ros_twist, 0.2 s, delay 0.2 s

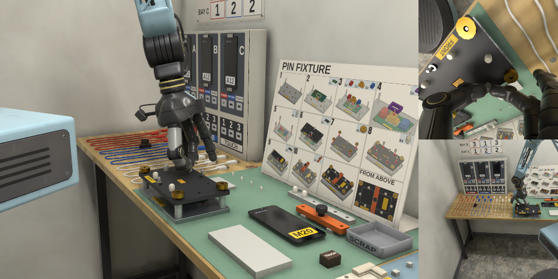R 629 39 63, 5 -19 -98, 96 26 -1, 4, tips 0 -15 159, 30 95 176, 0 12 161, -30 95 176. Base. Camera -136 -481 350, 83 51 -23, 52 -85 0

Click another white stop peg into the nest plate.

twist: {linear: {x: -0.002, y: 0.003, z: -0.013}, angular: {x: 0.00, y: 0.00, z: 0.00}}
gripper: {position: 0.000}
thumb: {thumb_x: 0.000, thumb_y: 0.000, thumb_z: 0.000}
index: {index_x: 0.000, index_y: 0.000, index_z: 0.000}
middle: {middle_x: 0.000, middle_y: 0.000, middle_z: 0.000}
ring: {ring_x: 0.000, ring_y: 0.000, ring_z: 0.000}
cmd_vel: {linear: {x: 0.000, y: 0.000}, angular: {z: 0.00}}
